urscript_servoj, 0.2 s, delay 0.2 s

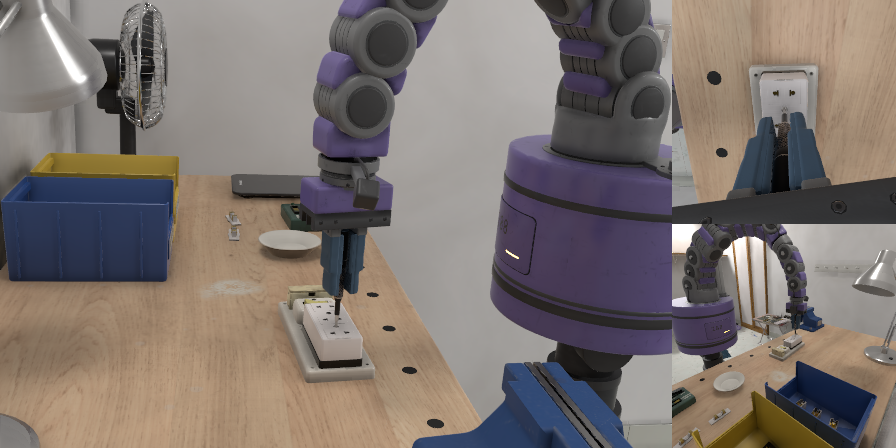R joints -15 15 -19 23 40 14 87, 473 259 112, 0 0 -100, 97 25 0, 14. Torso joints 201. Base. Camera 617 1091 443, -15 -94 -29, -99 14 6
servoj([-0.2578, 0.2549, -0.3295, 0.4095, 0.7009, 0.2499, 1.5189])
rq_move(218)
set_torso([0.201])
set_base([0.000, 0.000, 0.0000])

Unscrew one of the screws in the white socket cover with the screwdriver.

servoj([-0.3650, 0.2633, -0.2042, 0.4244, 0.4718, 0.2226, 0.6553])
rq_move(244)
